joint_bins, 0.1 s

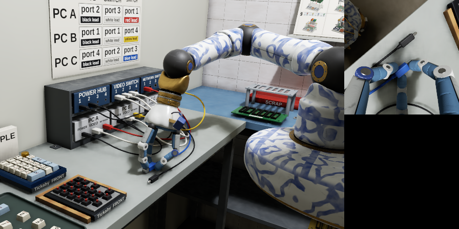R joints 38 83 83 126 -89 61 62, 404 224 18, 2 34 -94, 90 40 17, 20, tips 0 -16 146, 20 12 145, -13 8 146. Torso joints 510. Base. Camera -35 862 383, 50 -82 -29, -84 -54 6

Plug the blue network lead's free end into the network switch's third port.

140 139 127 132 122 118 120 33 128 128 128 128 128 128 127 129 128 129 128 128 128
